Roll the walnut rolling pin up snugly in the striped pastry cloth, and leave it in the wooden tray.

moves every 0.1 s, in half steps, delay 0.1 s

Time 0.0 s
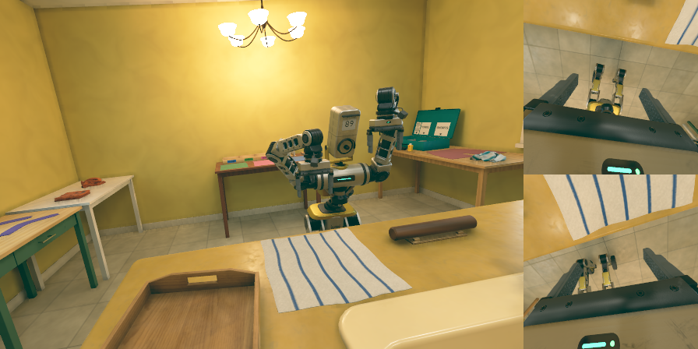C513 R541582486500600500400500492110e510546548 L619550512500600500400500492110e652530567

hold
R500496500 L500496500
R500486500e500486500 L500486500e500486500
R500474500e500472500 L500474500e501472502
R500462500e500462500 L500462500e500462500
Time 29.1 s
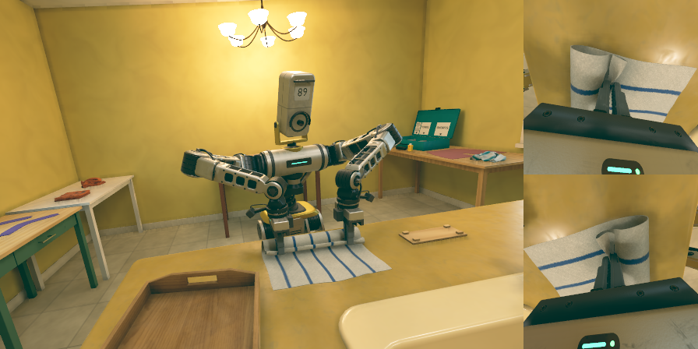C513 R503613440501600500488500599002e438537464 L560613447500600500513500401006e611533492

R499500503 L499500503
hold
hold
R499502496 L501500497
R500502493500500500516 L500500493500502500512
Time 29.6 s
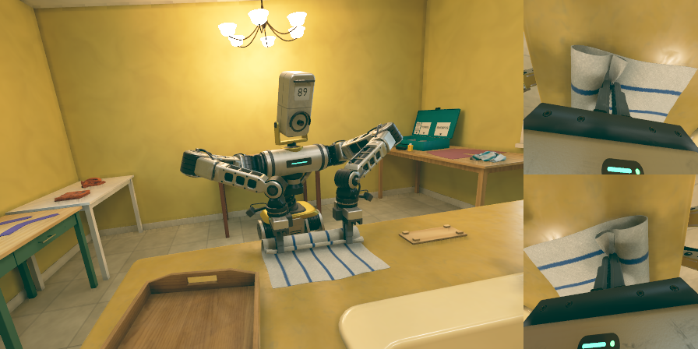C513 R503613442501600500488500599002e437537464 L560613449500600500513500401006e611532492

R502500489 L502500489
R501498487 L501500487
R502498489 L501498490
R502496492 L500496493
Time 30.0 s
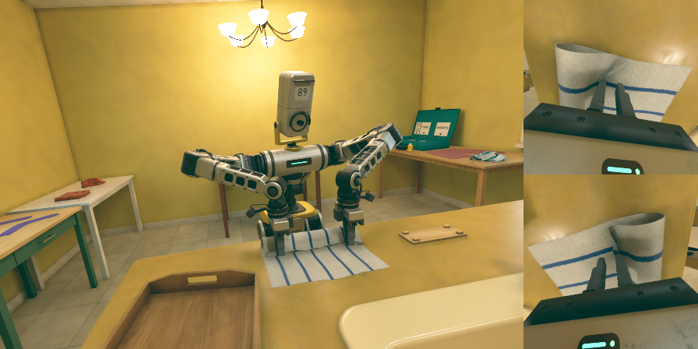C513 R503613439501600500488500599018e438538464 L560613447500600500512500401018e611533492

R502486492 L502486492
R502474492500500500504 L502474492500500500504
R501462494 L501464494
R501458497 L499458496e497476509
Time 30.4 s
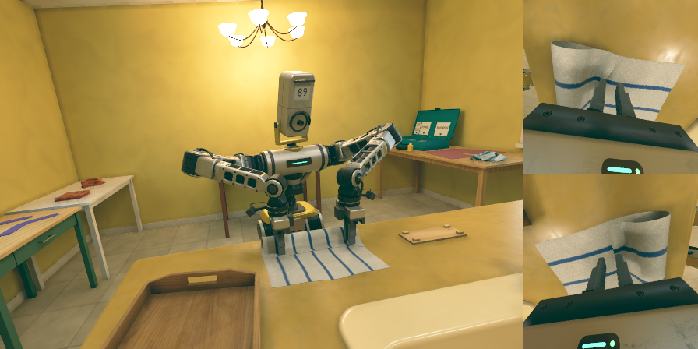C513 R503610438501600500488500599022e438537464 L561610445500600500512500401022e610532492

R499462498 L499460498
R501468502 L500468500498500501500
R514478517497500499500 L501480504497498509500
R530490538496500501504e512480500 L499490510494498520500
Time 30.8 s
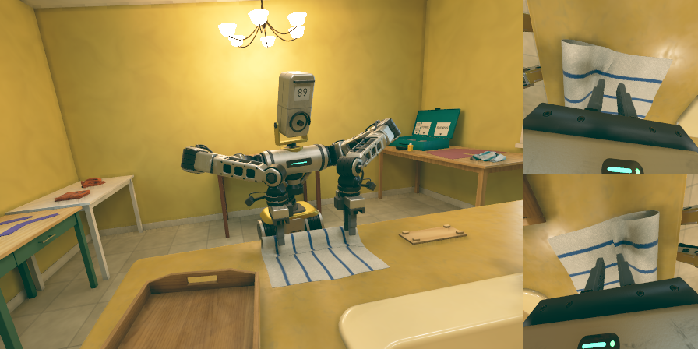C513 R503601437501600500488500599022e438534465 L560601444500600500512500401022e610528494

R547496560493500500500e526474495 L500496514489498531500
R561500577490500499503 L500500519486498540500
R565502584490500499500 L500500522484496544500
R565504584492500498500 L499498520484496544500
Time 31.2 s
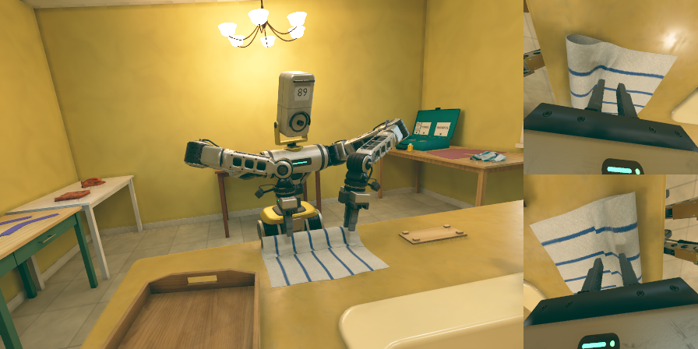C513 R513600450501600494488506599029e443529464 L560600447478597492514495401022e623530500

R562502579491500497500 L499498517487498542500
R554502572492500498500 L499498517488498537500
R535502546494500499500e553476496 L500498512492498524500
R516500521497500499503 L501498504496500512500
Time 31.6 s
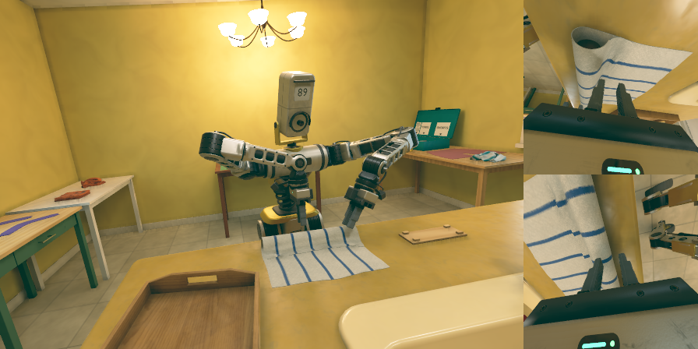C513 R526600467502599487488513598029e458524461 L560599452450584481519489402022e639540511

R503500505 L498500501
hold
hold
R500500500 L500500500
hold
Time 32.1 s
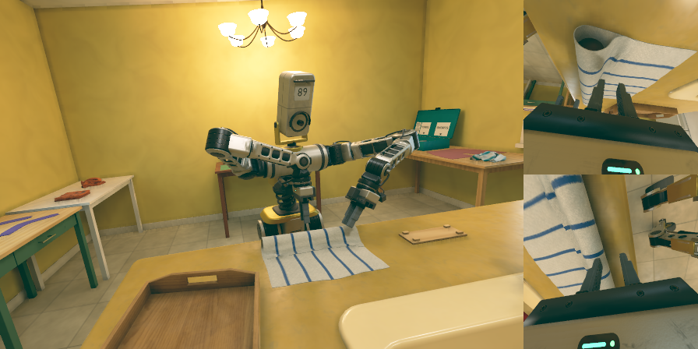C513 R528600470502599486488514598032e461522461 L560599452445581479520489403022e641542513

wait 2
R499514503 L501502502
R501528504 L499504503500498500500
R500536507501500502500 L499504503
R500534507 L501502504
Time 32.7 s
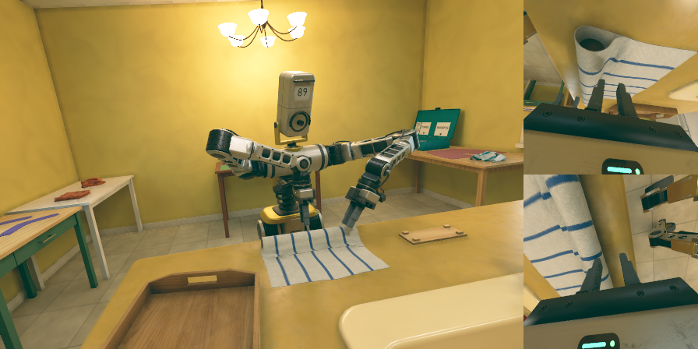C513 R528604470502599486488514598032e462523460 L560600453446581479520489403022e641542513

R501522504 L499502503
R500508500
R500502493
R502502484
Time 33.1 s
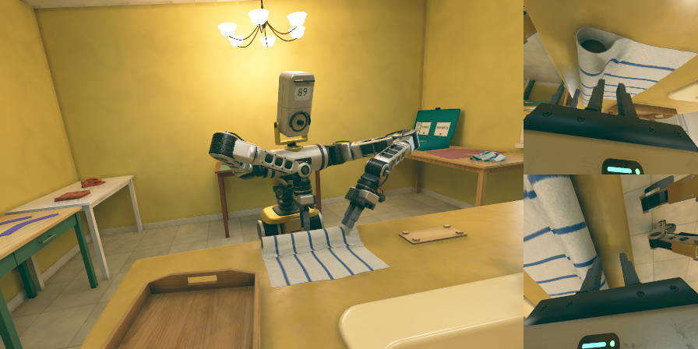C513 R528608471501599486488514598032e464525459 L560600453446581479520489403022e641542513

R503498479
R503492476
R505490468
R506490458
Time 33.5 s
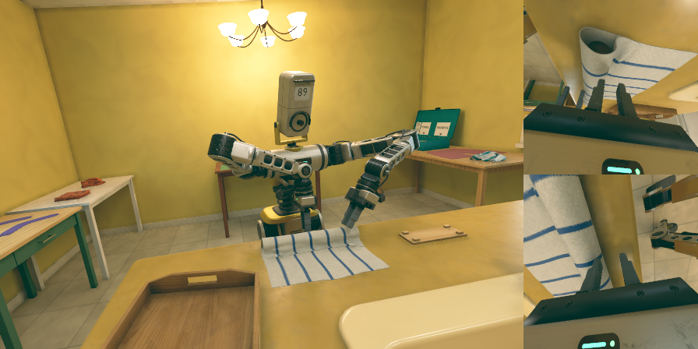C513 R529608467501599487488513598032e463526459 L560600453446581479520489403022e641542513

R505492449
R506496443
R508504442e501508497
R506508443e505508497 Le501494502
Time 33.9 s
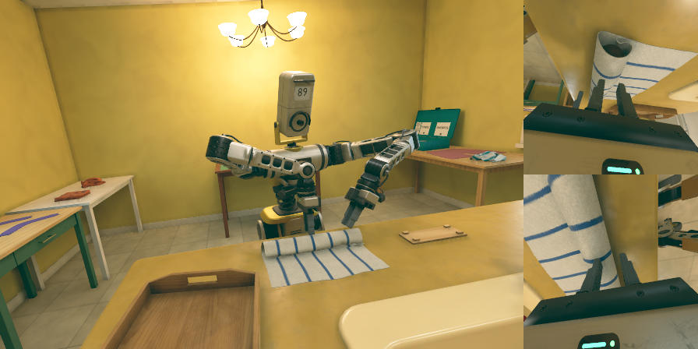C513 R530606456502599486488514598032e461527458 L560600453446581479520488403022e641542513

R504508445
R505506446 L501502497
R506500448 L501512497
R507494445 L501522494
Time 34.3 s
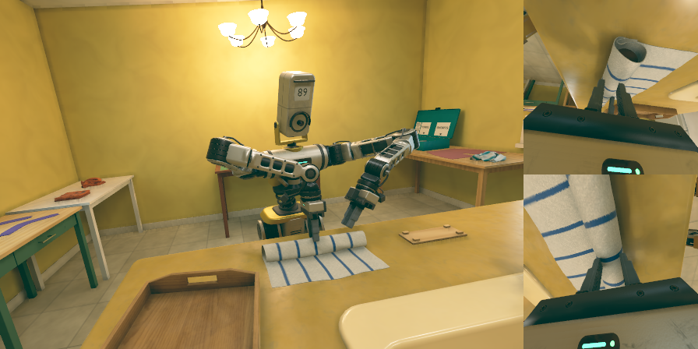C513 R532606444501599486488514598032e462529457 L560600453446581479520489403022e641541513

R508494442 L502524482
R508494447 L505520471
R504486469 L506508458
R501476497 L506498448
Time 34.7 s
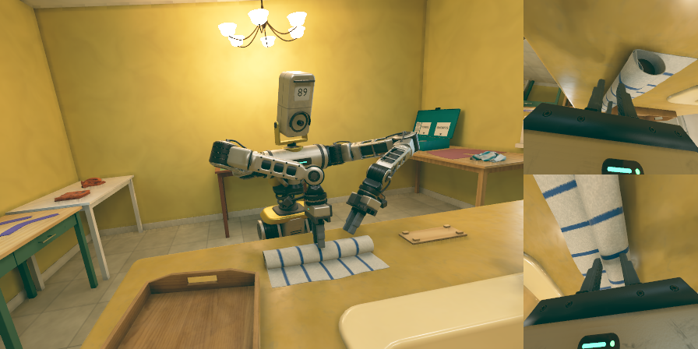C513 R533605432501599487488513598032e465532456 L561605449446581479520489403022e640544511

R497480521 L506498443
R495496537 L508500442
R495512539e493490504 L509500444e475508473
R496524531 L507500445e472506473
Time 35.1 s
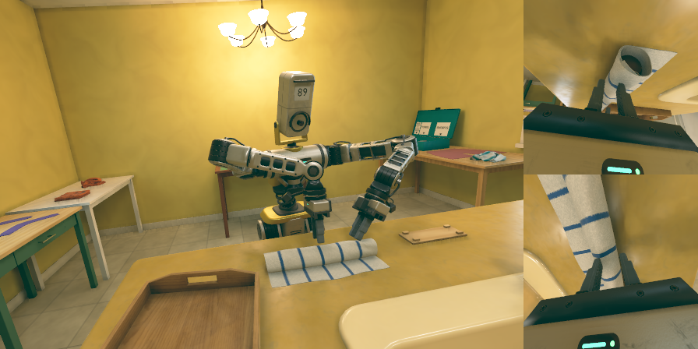C513 R533601436502599486488514598032e463530457 L562604437445581479520488403022e635547505

R499532503 L507500445e470508472
R502532474 L509498444
R505514456 L506488451
R508494450 L504480462498498501500
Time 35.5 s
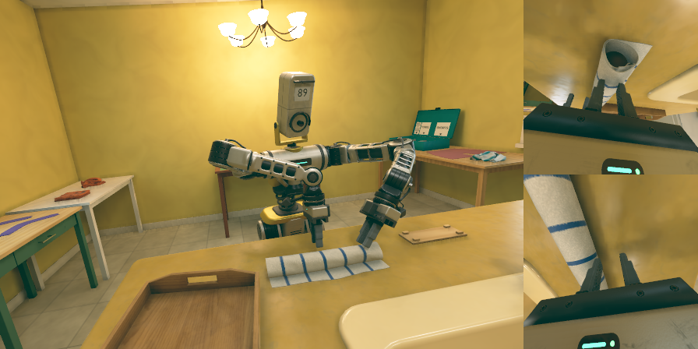C513 R533607437501599486488514598032e464532456 L564603425446581479520489403022e629549499

R508490447 L504484469
R509494444 L505492475500500500500
R506500441 L502496474
R506504443 L502498474
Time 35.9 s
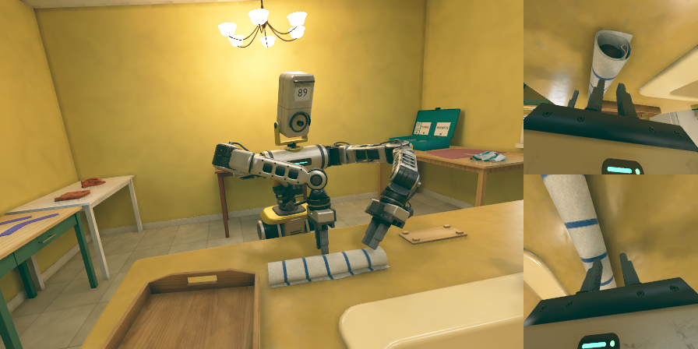C513 R534606425502599486488514598032e467534455 L565600418445581479521489403022e624549495

R505506446 L502500474
R505506446 L503502476
R505502446 L504502473
R507496445 L503502476
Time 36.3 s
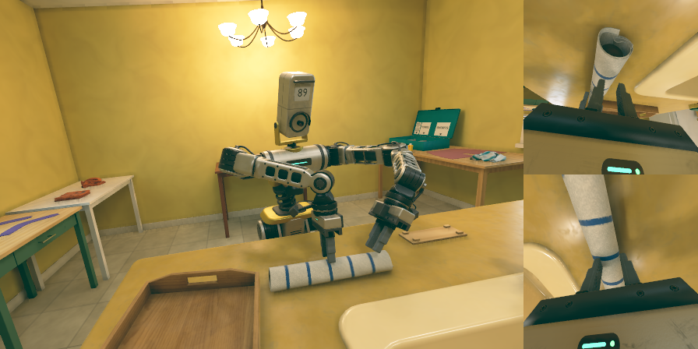C513 R536605413502599486488514598032e472537454 L565600413445581479521489403022e619551492

R508494442 L502510484
R505498446 L502520492
R504504459 L501520494
R503508472 L501514497
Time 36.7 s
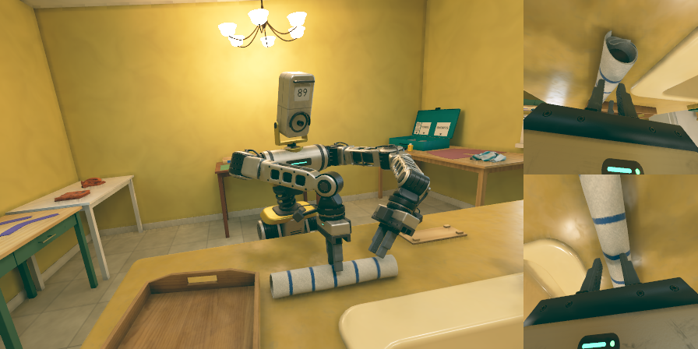C513 R537604401502599487488513598032e480541453 L566602409445581479521489403022e616553490

R501508483 L499508498
R501508487 L500510500
R500496493
R500486500499500498508
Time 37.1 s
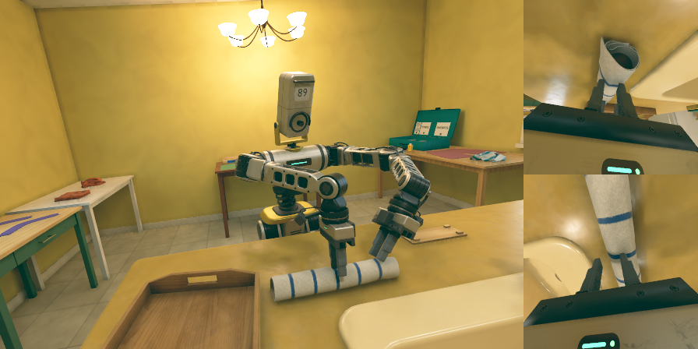C513 R538604397502599487488513598033e484543453 L566603408445581478521488403023e615554490

R497484507500498486500e466480499
R493490512503496472516e431490497
R487494516505494456500
R485492522509492444514
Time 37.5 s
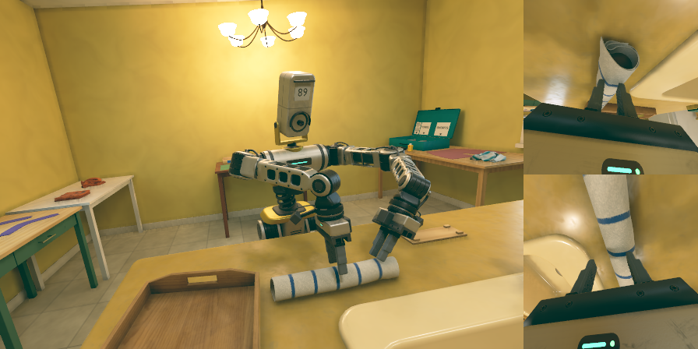C513 R537601398512599488488514598057e477541453 L566603409445581478521488403023e616554490

R483488525508492440500
R484488523507492445500
R490490514505494463500
R496496505503498483500
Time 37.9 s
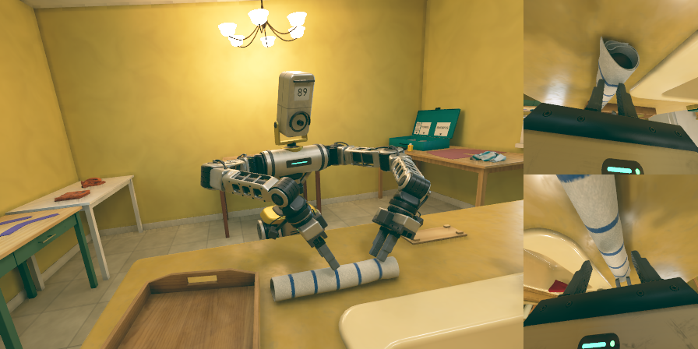C513 R533599403552585494488514598071e452549455 L566603408445581478521488403023e616554490

hold
hold
R499500498500500500500
hold
R501504497
